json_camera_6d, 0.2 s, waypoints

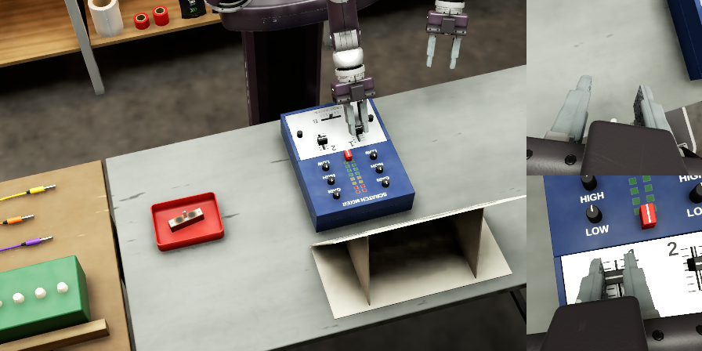R 231 -115 1773, 18 93 32, -97 22 -11, 21. L 445 -283 1824, -7 94 34, -98 -12 14, 47. Base. Camera 1492, -4 -58 -81
{"right": {"position": [0.231, -0.115, 1.773], "rotation": [0.171, 0.287, -0.942, -0.969, 0.222, -0.109], "gripper": 0.021}, "left": {"position": [0.445, -0.283, 1.824], "rotation": [-0.173, 0.325, -0.930, -0.983, -0.120, 0.141], "gripper": 0.047}, "base": [0.000, 0.000, 0.000]}

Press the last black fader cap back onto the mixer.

{"right": {"position": [0.232, -0.110, 1.780], "rotation": [0.173, 0.288, -0.942, -0.969, 0.221, -0.111], "gripper": 0.000}, "left": {"position": [0.445, -0.283, 1.824], "rotation": [-0.173, 0.325, -0.930, -0.983, -0.120, 0.140], "gripper": 0.047}, "base": [0.000, 0.000, 0.000]}
